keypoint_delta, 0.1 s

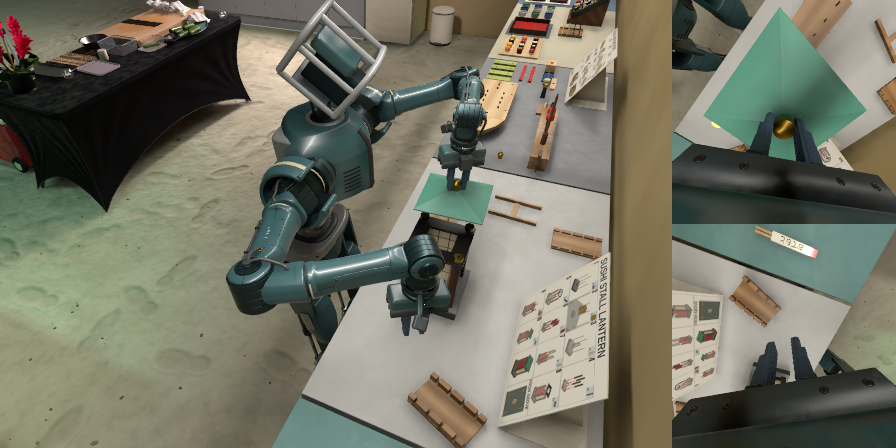R 130 766 541, 0 100 1, -99 0 -11, 21. L 303 742 987, 0 100 -1, 99 0 11, 27. Base. Camera 1086, -2 66 75, 100 4 0

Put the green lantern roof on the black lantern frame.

R500500500 L494512500471500496525500503 B500500500
